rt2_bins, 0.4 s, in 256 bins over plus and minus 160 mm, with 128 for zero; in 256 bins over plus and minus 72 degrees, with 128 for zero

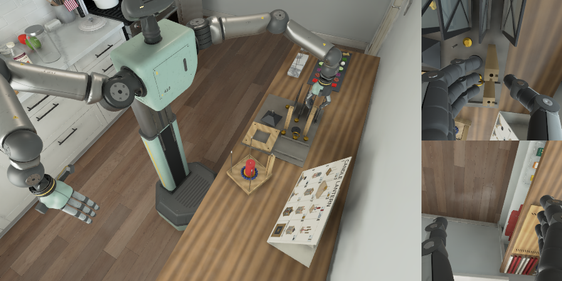R 202 -592 423, 1 0 -100, 91 41 1, 126, tips 0 -75 145, 23 74 147, 0 74 147, -23 74 147. L 587 534 196, 0 0 -100, 98 18 0, 34, tips 0 27 145, 23 -25 146, 0 -25 146, -23 -25 147. Base. Camera 792 -538 1188, -41 45 -80, 78 62 -6

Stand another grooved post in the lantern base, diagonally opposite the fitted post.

0 128 128 128 128 128 128 0 128 128 128 128 128 128 128 128 128 128 128 128 128 128 96 128 128 128 186 128 128 128 128 128 128 128 128 128 128 128 128 128 128 128
